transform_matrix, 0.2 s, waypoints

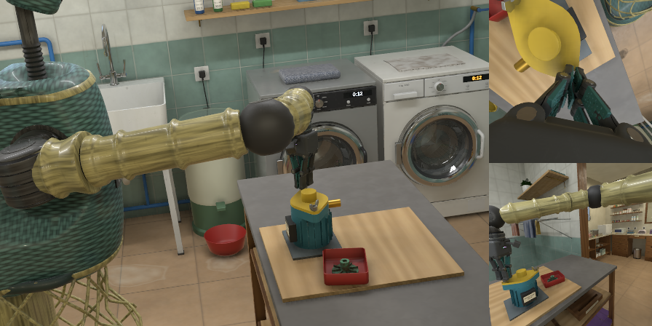R 662 215 174, 0 0 -100, -76 66 0, 3. Camera 630 -1586 934, -7 93 -36, 100 4 -9
matrix: -0.656 -0.755 -0.001 0.662 -0.755 0.656 0.003 0.215 -0.002 0.003 -1.000 0.174; gripper: 0.003

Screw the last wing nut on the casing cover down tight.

matrix: -0.918 -0.396 0.001 0.661 -0.396 0.918 0.003 0.215 -0.002 0.002 -1.000 0.174; gripper: 0.000
